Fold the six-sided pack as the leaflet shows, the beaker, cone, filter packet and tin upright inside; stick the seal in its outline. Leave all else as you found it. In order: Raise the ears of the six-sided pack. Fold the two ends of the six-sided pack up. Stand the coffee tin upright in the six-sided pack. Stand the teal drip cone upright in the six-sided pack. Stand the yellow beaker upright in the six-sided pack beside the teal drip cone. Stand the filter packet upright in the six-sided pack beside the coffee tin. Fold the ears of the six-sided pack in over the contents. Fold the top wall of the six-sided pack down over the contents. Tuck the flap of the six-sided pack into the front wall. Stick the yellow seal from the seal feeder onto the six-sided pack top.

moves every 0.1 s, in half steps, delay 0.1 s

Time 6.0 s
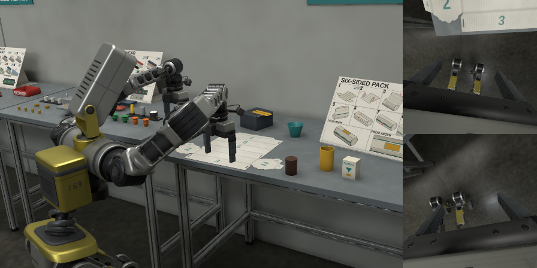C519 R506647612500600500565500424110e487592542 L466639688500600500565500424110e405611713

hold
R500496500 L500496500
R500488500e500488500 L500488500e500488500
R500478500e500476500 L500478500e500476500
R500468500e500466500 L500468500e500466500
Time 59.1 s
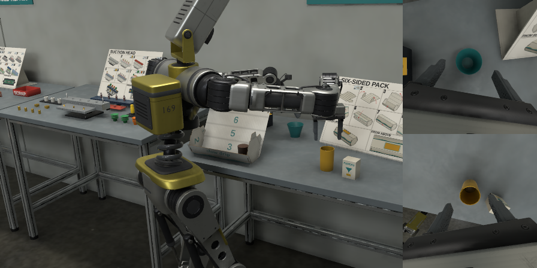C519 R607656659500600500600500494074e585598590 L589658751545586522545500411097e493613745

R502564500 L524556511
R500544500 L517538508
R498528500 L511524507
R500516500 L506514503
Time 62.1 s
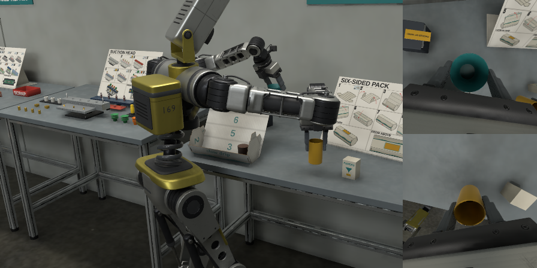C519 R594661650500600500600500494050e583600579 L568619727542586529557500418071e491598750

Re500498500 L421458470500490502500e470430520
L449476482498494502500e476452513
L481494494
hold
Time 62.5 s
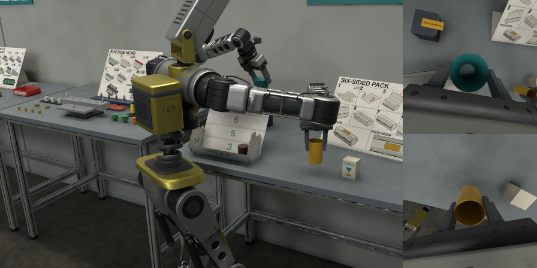C519 R594661650500600500600500494050e583600579 L554610721540586532562500422071e486586754

L500500500
B500500502
B500500511
B500500528
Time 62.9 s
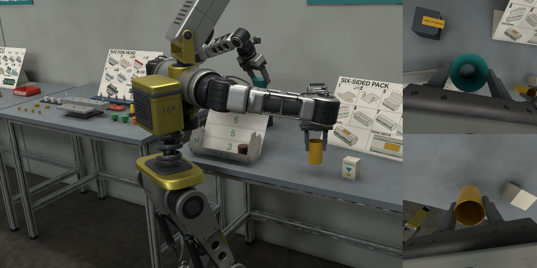C519 R594661651500600500600500494050e583600580 L553610721539587531563500422071e485585754

R498500502 B500500545
L498500502 B500500552
R498500502 L498500502 B499500548
B499500535
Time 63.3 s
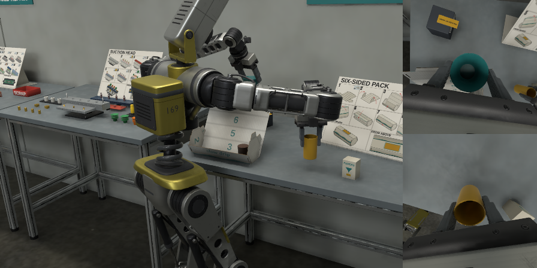C519 R591661665500600500600500506050e589600593 L542610730535587536571500430071e471585755

B500500516
R502500498 L504500498
hold
hold
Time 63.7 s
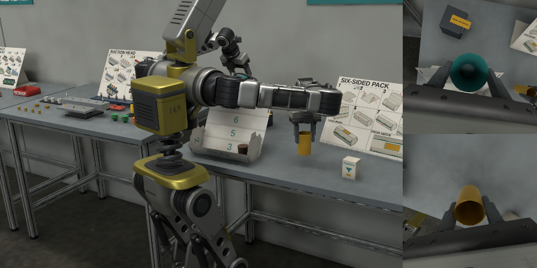C519 R589661672500600500599500512050e591600601 L536610734533587538576500435071e463585755

hold
hold
hold
B499500501
B492500510
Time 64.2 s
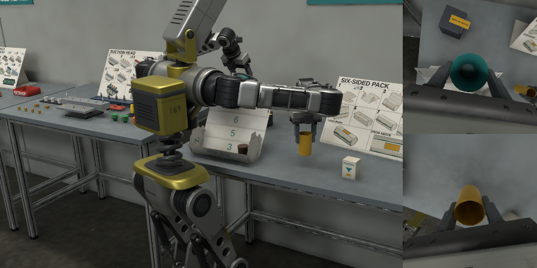C519 R589661672500600500599500512050e591600600 L537610734533587538576500434071e464585754

B480500527
L496498499 B468499544
R496496501 B459498556
L496498499 B455497561
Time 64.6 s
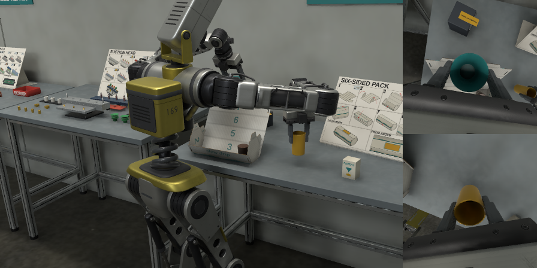C519 R581661676500600500598500519050e588600604 L524610734529587540580500440071e450585748

B457497558
R500500500 L500500500 B464498548
B476499532
R502502500 L504502501 B490500514
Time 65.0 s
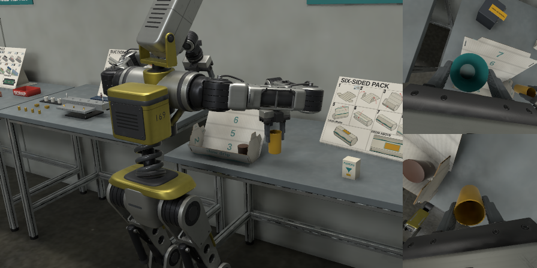C519 R559661680500600500594500535050e578600611 L493610727523587545589500454071e418585730

R504502499 L506502501
hold
hold
hold
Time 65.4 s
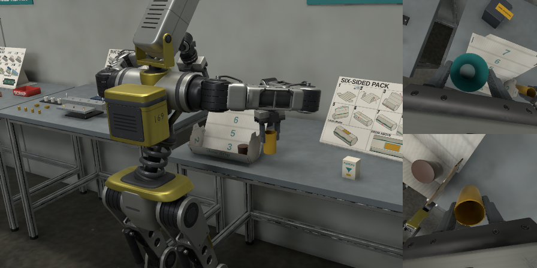C519 R557661681500600500593500538050e577600612 L490610726521587545590500457071e414585727

hold
hold
L505538491500492500500e502494500
L510574483500482500500e514486498
